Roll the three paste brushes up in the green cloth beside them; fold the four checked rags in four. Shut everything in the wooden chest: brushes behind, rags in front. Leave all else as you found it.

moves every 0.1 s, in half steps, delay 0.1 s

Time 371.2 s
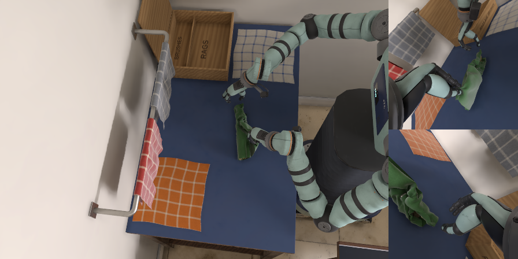C566 R511823421500600500401500487032t513517605i518562605m504562605e587788477 L528808370489599507582513445000t513468605i519458605m502461606e583807300

hold
hold
hold
hold
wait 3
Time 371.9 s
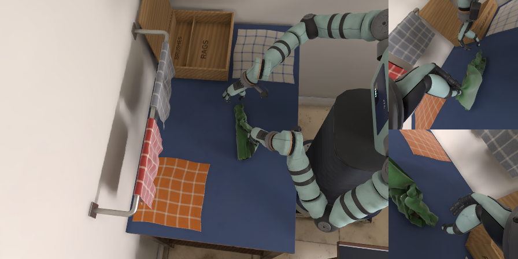C566 R511823421500600500401500487032t513517605i518562605m504562605e587788477 L528808370489599507582513445000t513468605i519458605m502461606e583807300

hold
hold
hold
hold
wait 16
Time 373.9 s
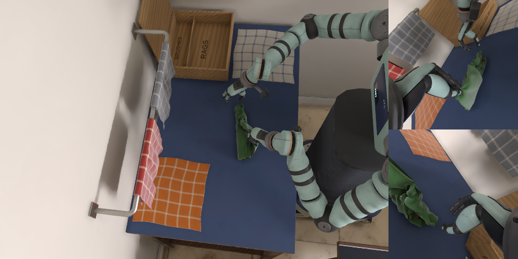C566 R511823421500600500401500487032t513517605i518562605m504562605e587787477 L528808370489599507582513445000t513468605i519458605m502461606e583807300

hold
hold
hold
hold
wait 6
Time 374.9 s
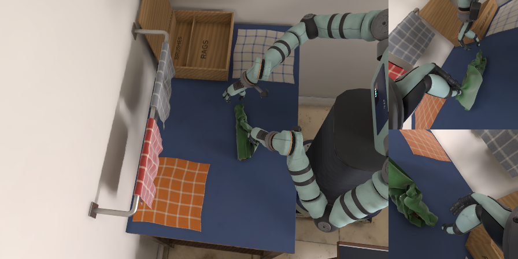C566 R511823421500600500401500487032t513517605i518562605m504562605e587787477 L528808370489599507582513445000t513468605i519458605m502461606e583807300

hold
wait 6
L506500499
L512504498
L522510499500498500500
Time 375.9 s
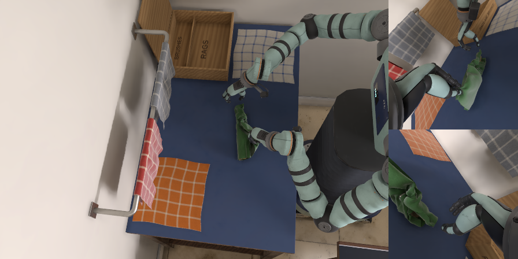C566 R511823421500600500401500487032t513517605i518562605m504562605e587787477 L529809370489599507582513445000t513468605i519458605m502461606e584807300

L528516498500496502500
L532520498
L536520499502498500500
L534522500502496500500
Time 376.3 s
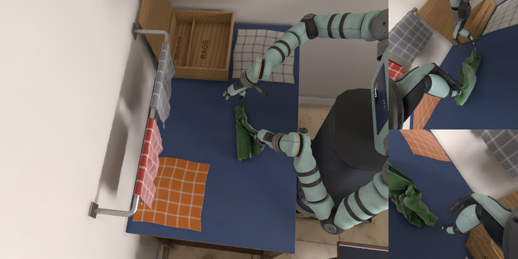C566 R511823421500600500401500487032t513517605i518562605m504562605e587787477 L537814370488599508584514447000t513468605i519458605m502461606e590811298

L532526500
L531528502500496502500
L529528504500496502500
L529528502502496502500
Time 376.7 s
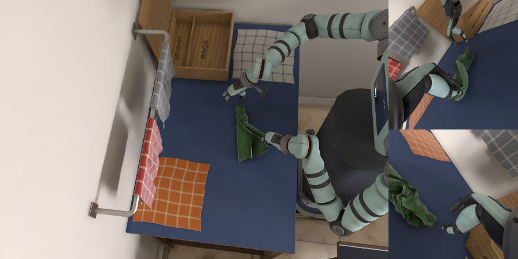C566 R511823421500600500401500487032t513517605i518562605m504562605e587787477 L542820371487599507585515449000t513468605i519458605m502461606e598814297

L527530503502496502500
L525532503500496502500
L525532503500494502500
L520530501500494502500
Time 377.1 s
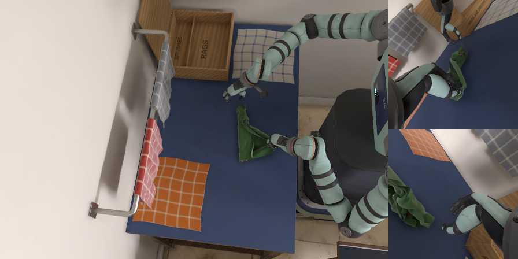C566 R511823421500600500401500487032t513517605i518562605m504562605e587787477 L548828371485599508587517453000t513468605i519458605m502461606e606816296

L514530502500496502500
L510522501
L508512499500498500500
L504506499
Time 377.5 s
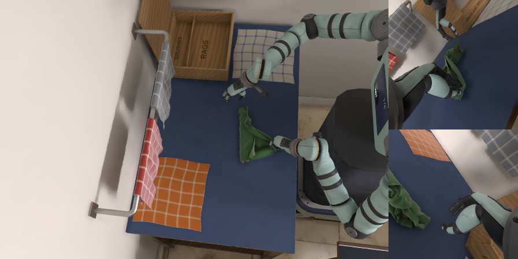C566 R511823421500600500401500487032t513517605i518562605m504562605e587787477 L550833372484598508588517455000t513468605i519458605m502461606e610817295

L502500500
hold
hold
hold
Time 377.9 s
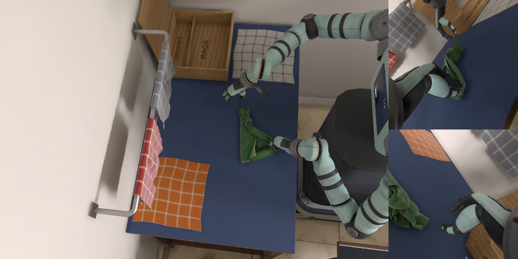C566 R511823421500600500401500487032t513517605i518562605m504562605e587787477 L550833372484598508588517455000t513468605i519458605m502461606e610817295

hold
hold
hold
hold
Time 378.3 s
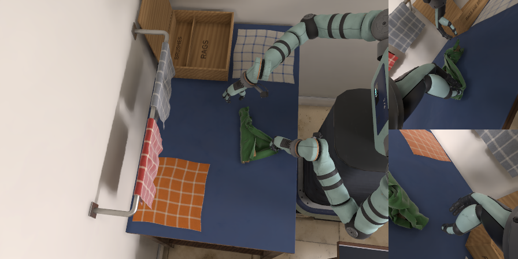C566 R511823421500600500401500487032t513517605i518562605m504562605e587787477 L550833372484598508588517455000t513468605i519458605m502461606e610817295

hold
hold
hold
hold
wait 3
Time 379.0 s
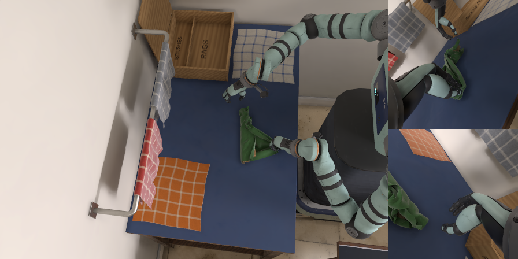C566 R511823421500600500401500487032t513517605i518562605m504562605e587787477 L550833372484598508588517455000t513468605i519458605m502461606e610817295

hold
hold
hold
hold
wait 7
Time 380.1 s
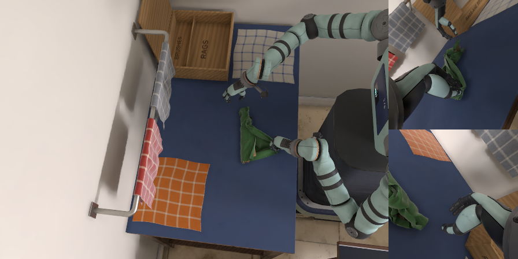C566 R511823421500600500401500487032t513517605i518562605m504562605e587787477 L550833372484598508588517455000t513468605i519458605m502461606e610817295

hold
hold
hold
hold
hold
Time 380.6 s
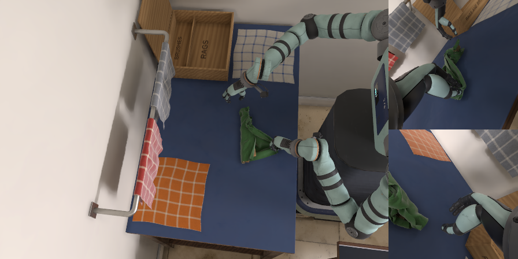C566 R511823421500600500401500487032t513517605i518562605m504562605e587787477 L550833372484598508588517455000t513468605i519458605m502461606e610817295

hold
hold
hold
hold
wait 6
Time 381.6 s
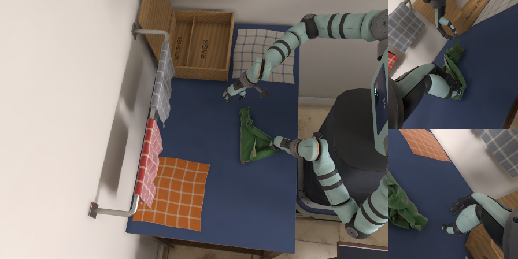C566 R511823421500600500401500487032t513517605i518562605m504562605e587787477 L550833372484598508588517455000t513468605i519458605m502461606e610817295

hold
hold
hold
hold
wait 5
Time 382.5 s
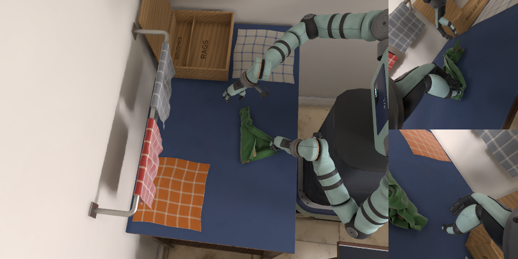C566 R511823421500600500401500487032t513517605i518562605m504562605e587787477 L550833372484598508588517455000t513468605i519458605m502461606e610817295

hold
hold
hold
hold
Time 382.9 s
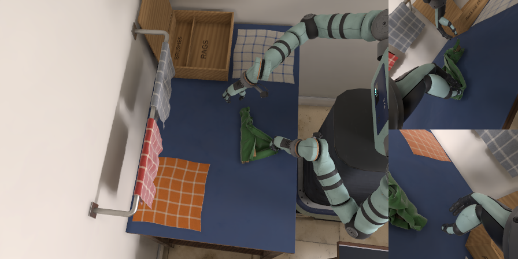C566 R511823421500600500401500487032t513517605i518562605m504562605e587787477 L550833372484598508588517455000t513468605i519458605m502461606e610817295

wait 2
Li498511496
Lt501489496i498506498m501501498
Lt500502499i499493501m501489500
Lt500513499i498483500m500480500
Lt500515500i500481501m501481500
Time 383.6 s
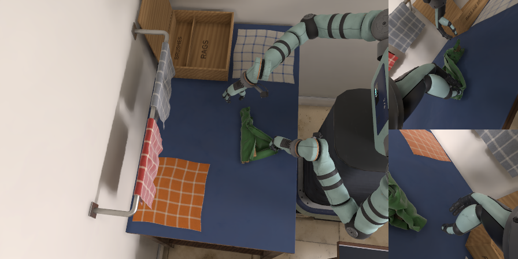C566 R511823421500600500401500487032t513517605i518562605m504562605e587787477 L550833372484598508588517455000t512469605i518456606m502456606e610817295

Lt500513500i499483499m501486499
Lt500506500i499492499
hold
hold
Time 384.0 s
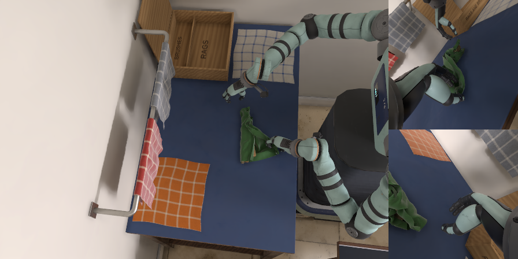C566 R511823421500600500401500487032t513517605i518562605m504562605e587787477 L550833372484598508588517455032t513483605i518438606m503438605e610817295

hold
hold
L504498499
hold
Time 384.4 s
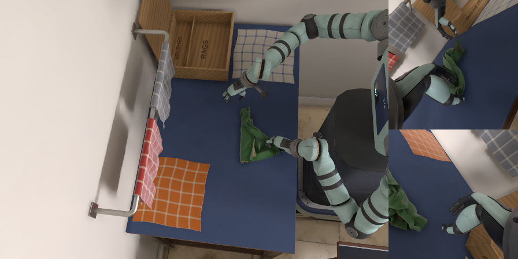C566 R511823421500600500401500487032t513517605i518562605m504562605e587787477 L550833372484598508588517455033t513483605i517438605m503438605e610817295

L506496499
hold
L506494499
L506492497
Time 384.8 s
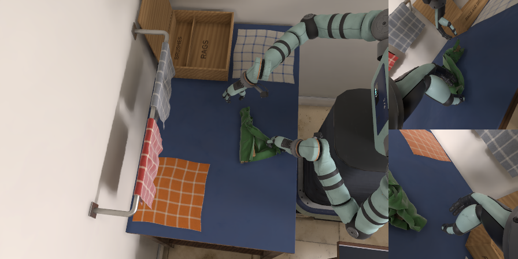C566 R511823421500600500401500487032t513517605i518562605m504562605e587787477 L551833372484599508588517455033t513483605i517438605m503438605e611817295

L506490497
L503490496
L501484494500498500500
L497478492500496498500
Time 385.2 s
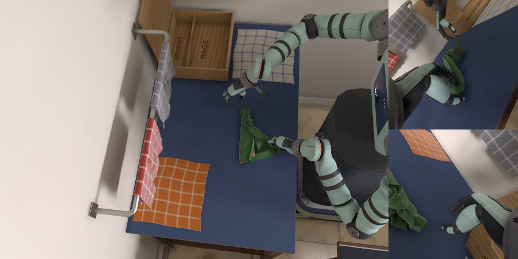C566 R511823421500600500401500487032t513517605i518562605m504562605e587787477 L551831371484598508588517455033t513483605i517438605m503438605e611817295

L493470491500494498500
L488466487500492498500
L484464486498492498500
L482466486498492498500e476500519
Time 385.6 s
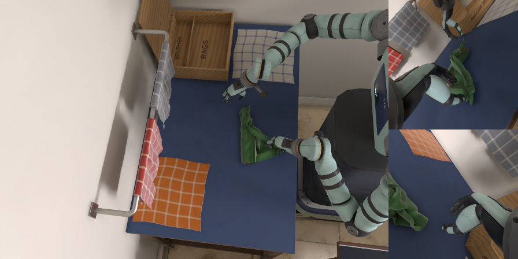C566 R511823421500600500401500487032t513517605i518562605m504562605e587787477 L549825368486599507590516460033t513483605i517438605m503438605e609818299

L476472487500490498500
L466480488500490498500
L460490487498490498500
L456494486500488500500
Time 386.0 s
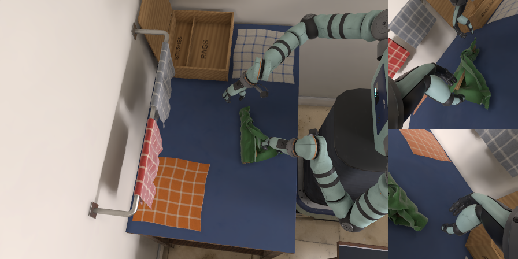C566 R511823421500600500401500487032t513517605i518562605m504562605e587788477 L542820365487599505593514466033t513483605i517438606m503438605e604818302

L454496486500488502500
L452498488500488502500
L454498488500490500500
L458496487500490500500
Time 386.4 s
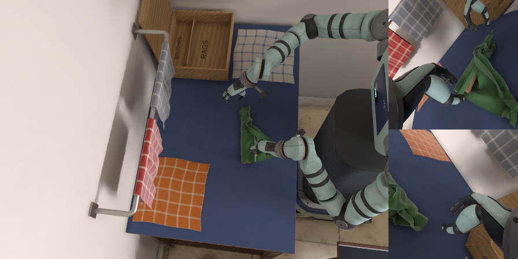C566 R511823421500600500401500487032t513517605i518562605m504562605e587788477 L531820362487599504596513474033t513483605i517438605m503438605e599816304

L468496490500492502500
L481496494498494502500
L492496497
Le493494493
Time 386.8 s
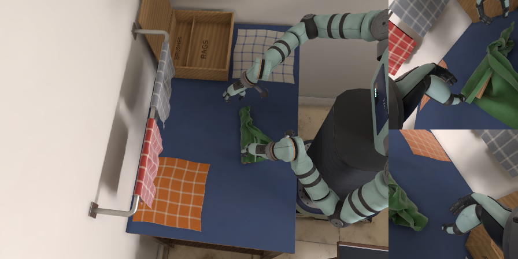C566 R511823421500600500401500487032t513517605i518562605m504562605e587788477 L525820360487599503597514479033t513483605i517438605m503438605e596815305

hold
hold
hold
hold
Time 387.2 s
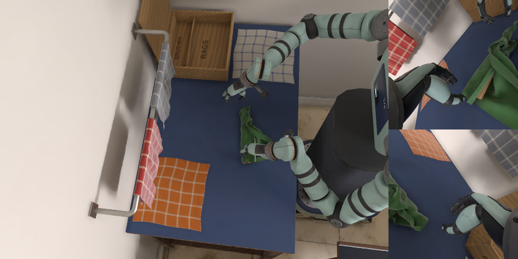C566 R511823421500600500401500487032t513517605i518562605m504562605e587787477 L525820360486599502597514479033t513483605i517438605m503438605e595815304

hold
hold
hold
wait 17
L499498496502504502500
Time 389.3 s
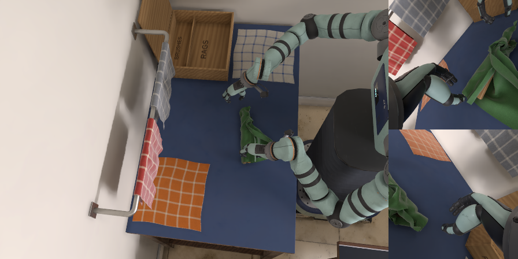C566 R511823421500600500401500487032t513517605i518562605m504562605e587787477 L525820360486599502597514479033t513483605i517438605m503438605e595815304

L499498492502510504500
L500498488503518506500
L500498484505524507500
L497500480505528507500
